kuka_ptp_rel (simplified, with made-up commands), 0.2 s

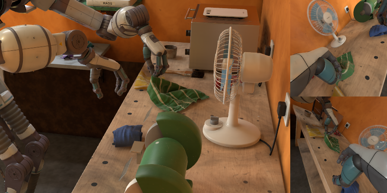R joints 95 79 -82 132 64 -46 26, 572 -248 992, 6 5 -100, 82 57 8, 50, tips 22 23 153, 30 93 155, 6 93 154. L joints 72 36 -50 115 45 -80 29, 694 42 967, 1 -1 -100, -86 50 -1, 0, tips 22 -52 150, 30 -69 153, 6 -70 153. Torso joints 478. Base. Camera 956 -1598 1614, -16 89 -42, 98 18 1

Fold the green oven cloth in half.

R: GRIP(49.4)
L: PTP_REL {A1 -0.54, A2 0.35, A3 0.01, A4 1.89, A5 -0.42, A6 -0.79, A7 1.12}
L: GRIP(0.6)
